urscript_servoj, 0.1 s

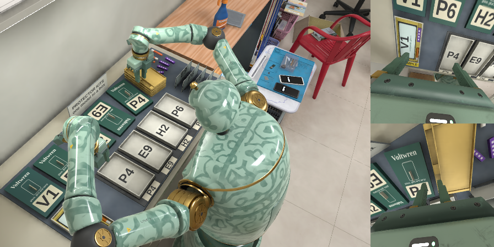R joints 132 34 -107 82 -105 108 -160, 616 -212 917, 0 0 -100, -18 -98 0, 26. L joints 170 56 -127 116 164 -115 88, 444 285 998, -4 0 -100, 0 -100 0, 110. Torso joints 144. Base. Camera 31 617 1898, 24 -58 -78, -86 -50 11
servoj([2.3104, 0.5999, -1.8731, 1.4288, -1.8327, 1.8916, -2.7865]) # right
rq_move(194) # right
servoj([2.9596, 0.9792, -2.2217, 2.0215, 2.8563, -2.0015, 1.5308]) # left
rq_move(0) # left
set_torso([0.144])
set_base([0.000, 0.000, 0.0000])

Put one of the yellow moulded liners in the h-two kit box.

servoj([2.3273, 0.6211, -1.8780, 1.4429, -1.8321, 1.9029, -2.7999]) # right
servoj([2.9606, 0.9787, -2.2215, 2.0226, 2.8569, -2.0013, 1.5320]) # left
set_base([0.000, 0.000, -0.0001])
